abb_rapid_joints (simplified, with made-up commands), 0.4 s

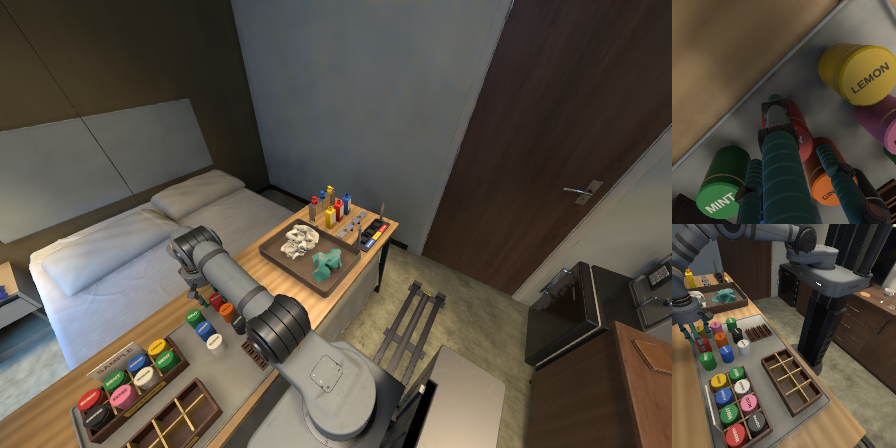R joints -1 1 72 60 -15 57 -14, 698 0 77, 0 0 -100, -1 -100 0, 68. Torso joints 847. Base. Camera -8 101 910, 46 -61 -65, -79 -61 0
MoveAbsJ [-0.7,0.8,71.6,59.9,-15.4,56.8,-14.3], v10, fine, tool0;
g_MoveTo 68.2;
Set_torso [846.8];
Set_base [0.0,0.0,0.0];

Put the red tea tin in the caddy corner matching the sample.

MoveAbsJ [-0.6,0.9,71.9,60.4,-14.8,55.8,-14.3], v10, fine, tool0;
g_MoveTo 22.8;
Set_base [0.0,0.2,0.0];
